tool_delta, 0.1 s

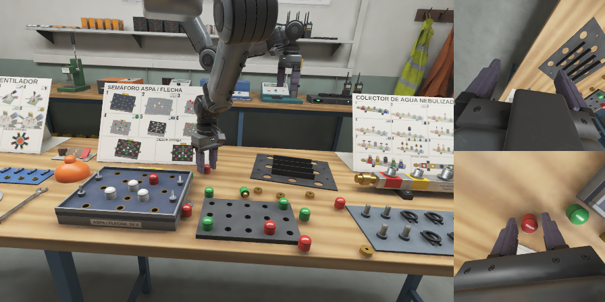R -54 371 755, 0 100 0, -74 0 -67, 41. L 255 128 1056, 0 100 0, 31 0 -95, 94. Base. Camera 399, 2 38 93, 100 -4 0

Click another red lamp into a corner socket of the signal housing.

R500501499500499500460 B500500500
